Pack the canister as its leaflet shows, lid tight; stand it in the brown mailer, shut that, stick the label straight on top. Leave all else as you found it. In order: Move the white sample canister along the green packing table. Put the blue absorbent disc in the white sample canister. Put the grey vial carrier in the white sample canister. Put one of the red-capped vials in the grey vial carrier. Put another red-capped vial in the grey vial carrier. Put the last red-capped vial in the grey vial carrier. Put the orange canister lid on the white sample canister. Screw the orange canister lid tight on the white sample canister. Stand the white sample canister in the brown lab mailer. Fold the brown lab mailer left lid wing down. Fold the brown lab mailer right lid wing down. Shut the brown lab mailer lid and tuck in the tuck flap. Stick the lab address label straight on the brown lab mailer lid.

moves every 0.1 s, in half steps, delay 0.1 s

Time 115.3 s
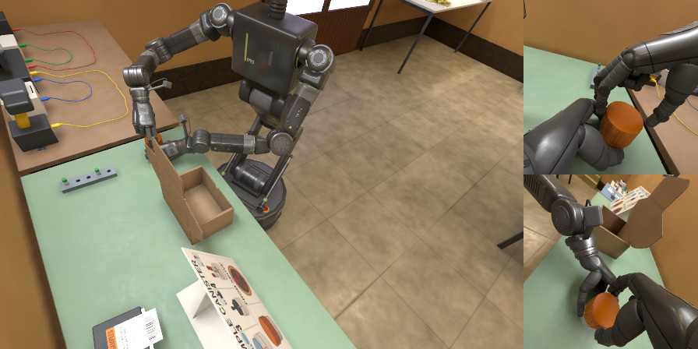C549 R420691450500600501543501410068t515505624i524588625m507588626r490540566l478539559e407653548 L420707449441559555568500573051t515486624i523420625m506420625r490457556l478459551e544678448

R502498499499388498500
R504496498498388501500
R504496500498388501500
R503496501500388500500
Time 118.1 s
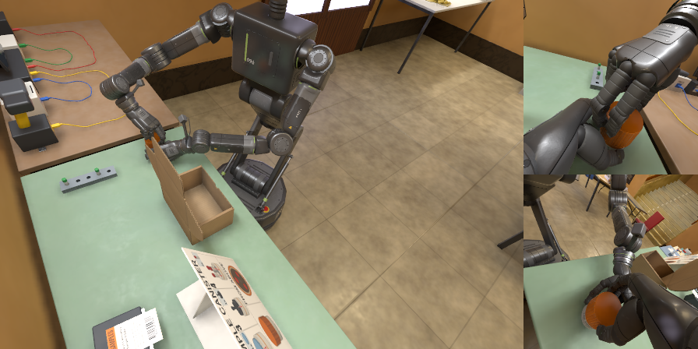C549 R419693450500600500589500455056t515511624i524582625m506583625r490540563l479540557e409652532 L420707449441559555568500573051t515486624i523420625m506420625r490457556l478459551e544678448

R502498499498612501500r500500497l500500498
R503498501498610501500e507518561
R503498501498608501500r500501497l500501498e522536538
R502498499500608500500
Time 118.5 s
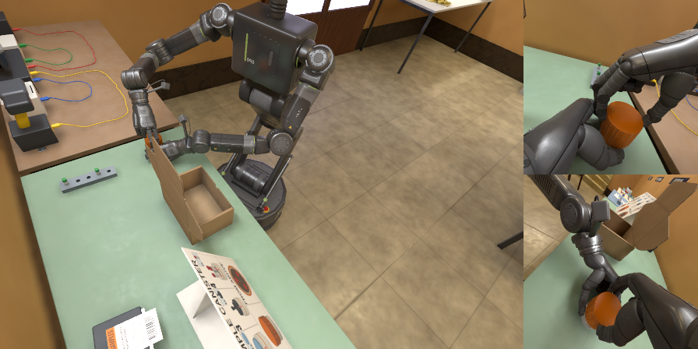C549 R419693450500600500532500405056t515511624i524582625m507583625r490540559l479540554e408655548 L420707449441559555568500573051t515486624i523420625m506420625r490457556l478459551e544678448

R502498499500612500500
R502498499500612500500r499501498l500501498
R502498499500608500500
R502496499501576502500
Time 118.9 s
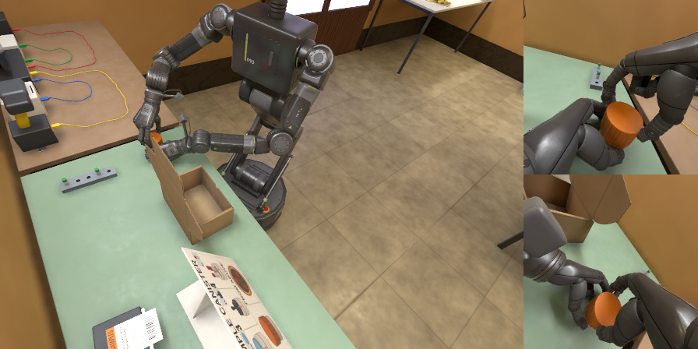C549 R420693450500600500460500409056t515511624i524582625m507583625r490541557l478541552e415664547 L420707449441559555568500573051t515486624i523420625m506420625r490457556l478459551e544678448

R502496499
R500496500501508502500
hold
hold
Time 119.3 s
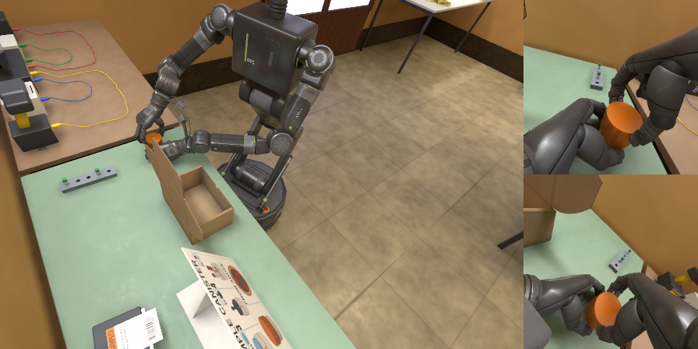C549 R420693450500600500432500427056t515511624i524582625m507583625r490542556l478542551e419669541 L420707449441559555568500573051t515486624i523420625m506420625r490457556l478459551e544678448

Rt501515499i499493500m500492499r500501500
Rt500501500i500499500m500499500r500500499
Rt500499500i500501500m500501500r500499500
Rt500499500i500502500m500502500r500499500
Rt500499500i500502500m500502500
Rt500498500i500503500m500503500r500501500
Rt500495500i500504500m500504500r500500503l500499501
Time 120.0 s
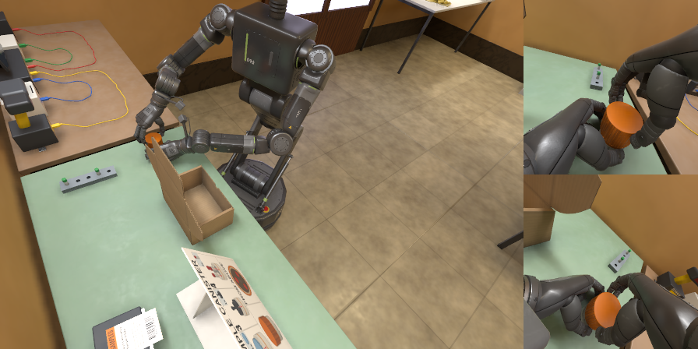C549 R419693450500600500432500427062t515508624i524584625m507585625r490541556l478542551e419669541 L420707449441559555568500573051t515486624i523420625m506420625r490457556l478459551e544678448

Rt500497500m500503500r500499503l501498505
Rt500499500r500499507l500499504
Rl500499503
R503496501500492500500r500500503l500500502
